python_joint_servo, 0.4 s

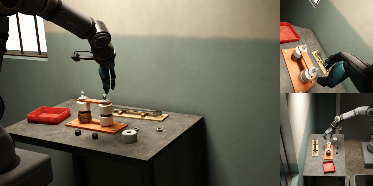R joints 32 13 17 110 34 31 -62, 508 -59 937, 0 -1 -100, 94 34 0, 34, tips 13 16 104, 20 62 106, 5 63 105. Torso joints 493. Base. Camera -609 -860 1319, 82 50 -28, 51 -86 -6
arm.servo_j([0.559, 0.220, 0.294, 1.924, 0.594, 0.549, -1.079])
arm.gripper.move(0.034)
arm.move_thumb(0.013, 0.016, 0.104)
arm.move_index(0.020, 0.062, 0.106)
arm.move_middle(0.005, 0.063, 0.105)
torso.move(0.493)
base.move(0.000, 0.000, 0.000)

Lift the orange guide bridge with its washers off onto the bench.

arm.servo_j([0.138, 0.148, 0.109, 2.083, -0.005, 0.266, -0.028])
